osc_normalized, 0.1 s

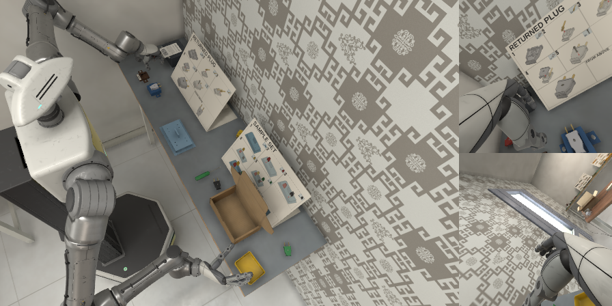R 393 -545 221, 100 3 9, 2 -99 12, 104, tips 9 -10 133, 25 112 135, 7 113 135, -11 113 131. L 515 516 143, 1 0 -100, -99 -13 -1, 35, tips 13 -15 134, 17 -86 136, 7 -47 80, -11 -43 71. Base. Camera 184 -635 1386, 30 37 -88, 86 -50 8

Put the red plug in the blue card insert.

[0.000, 0.000, 0.000, 0.000, 0.000, 0.000, -1.00, 0.000, 0.000, 0.000, 0.000, 0.000, 0.000, 0.000, 0.000, 0.000, 0.000, 0.000, 0.000, 0.022, 0.137, -0.022, 0.078, -0.002, -0.032, 0.32, 0.000, 0.000, 0.000, 0.000, 0.000, 0.000, 0.000, 0.000, 0.000, 0.000, 0.000, 0.000, 0.000, 0.000, 0.000]
